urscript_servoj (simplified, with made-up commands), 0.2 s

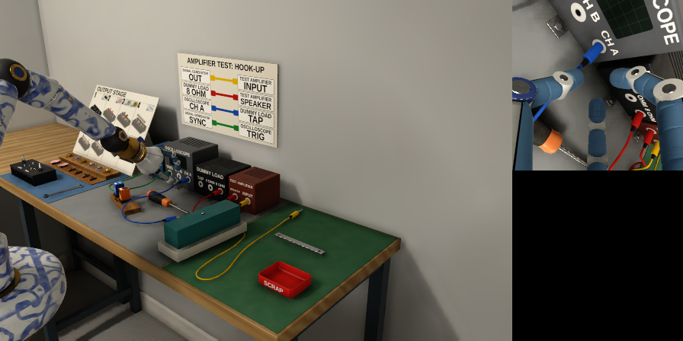R joints -62 48 -35 97 2 -5 92, 643 341 83, 75 19 -63, 51 -77 38, 29, tips 0 -23 146, 19 11 146, -20 11 147. Torso joints 533. Base. Camera 82 -1009 631, 51 79 -35, 84 -55 -1
servoj([-1.0753, 0.8392, -0.6073, 1.6935, 0.0319, -0.0865, 1.6092])
rq_move(202)
set_thumb([0.000, -0.023, 0.146])
set_index([0.019, 0.011, 0.146])
set_middle([-0.020, 0.011, 0.147])
set_torso([0.533])
set_base([0.000, 0.000, 0.0000])

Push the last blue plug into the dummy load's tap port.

servoj([-1.1600, 0.7661, -0.6927, 1.8208, 0.0708, -0.0466, 1.6177])
set_thumb([0.000, -0.023, 0.147])
set_middle([-0.020, 0.010, 0.146])
